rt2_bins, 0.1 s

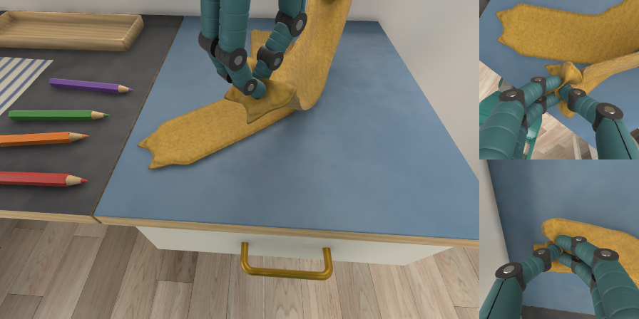R 544 -290 892, 12 -4 -99, -95 29 -13, 0, tips 0 -7 146, 12 5 147, -12 5 147. L 361 -93 890, 1 1 -100, 36 -93 -1, 0, tips 0 8 146, 12 -6 148, -12 -5 147. Base. Head -17 54. Camera 178 -22 1021, 56 -17 -81, -30 -96 0

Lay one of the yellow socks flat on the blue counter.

0 134 137 119 128 129 128 255 128 128 128 128 128 128 128 128 128 130 139 120 128 128 124 255 128 128 128 128 128 128 128 128 128 128 128 128 128 128
